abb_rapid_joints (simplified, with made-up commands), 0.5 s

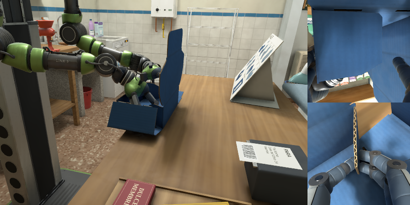R joints -25 -9 93 -22 -28 145, 542 -122 885, 61 -43 -67, -57 -82 1, 0, tips 0 -8 144, 12 6 145, -12 5 146. L joints 5 -10 85 97 -41 145, 495 55 929, 24 -92 -30, 96 19 19, 114, tips 0 66 146, 12 -65 146, -12 -65 146. Torso joints 740. Base. Camera 715 -779 1206, -23 90 -37, 97 25 3
T_ROB_R: MoveAbsJ [-25.4,-8.6,93.0,-22.0,-28.0,145.5], v10, fine, tool0;
T_ROB_R: g_MoveTo 0.0;
T_ROB_R: Set_thumb [0.0,-8.0,144.4];
T_ROB_R: Set_index [11.5,6.3,145.1];
T_ROB_R: Set_middle [-11.5,5.3,145.6];
T_ROB_L: MoveAbsJ [5.1,-9.8,85.1,97.1,-41.1,145.1], v10, fine, tool0;
T_ROB_L: g_MoveTo 113.9;
T_ROB_L: Set_thumb [0.0,66.0,145.7];
T_ROB_L: Set_index [11.5,-65.2,146.3];
T_ROB_L: Set_middle [-11.5,-64.8,146.5];
Set_torso [740.1];
Set_base [0.0,0.0,0.0];

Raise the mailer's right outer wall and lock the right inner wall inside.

T_ROB_R: MoveAbsJ [-24.9,-8.4,91.3,-20.5,-27.6,144.9], v20, fine, tool0;
T_ROB_R: Set_thumb [0.0,14.2,132.1];
T_ROB_R: Set_index [11.5,-10.3,138.1];
T_ROB_R: Set_middle [-11.5,-12.8,136.8];
T_ROB_L: MoveAbsJ [10.3,-7.5,82.2,99.5,-49.2,150.5], v60, fine, tool0;
T_ROB_L: g_MoveTo 110.0;
T_ROB_L: Set_thumb [0.0,65.8,145.8];
T_ROB_L: Set_index [11.5,-61.6,147.3];
T_ROB_L: Set_middle [-11.5,-61.7,147.6];
Set_torso [739.3];
Set_base [0.0,-0.1,0.0];
